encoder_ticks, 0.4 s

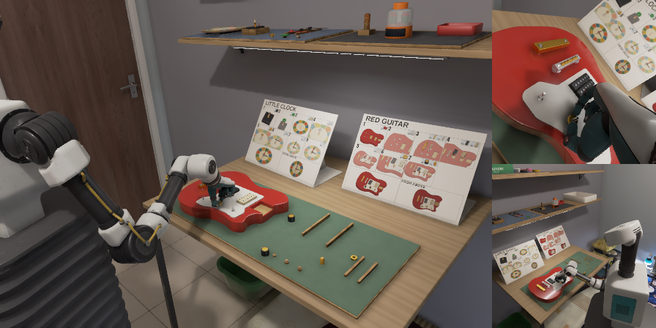R joints 10 18 107 18 -76 4, 497 -296 836, -1 0 -100, 100 2 -1, 4, tips 18 33 106, 19 61 108, 7 44 63, -9 41 57, -21 41 51. Torso joints 348. Base. Camera -480 -915 1504, 81 42 -41, 43 -90 -8
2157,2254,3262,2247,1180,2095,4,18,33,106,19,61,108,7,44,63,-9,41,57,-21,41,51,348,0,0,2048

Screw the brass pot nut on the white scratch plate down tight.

2223,2054,3148,1742,1079,2586,0,19,40,102,20,53,104,7,45,63,-10,41,57,-21,42,50,348,0,0,2048
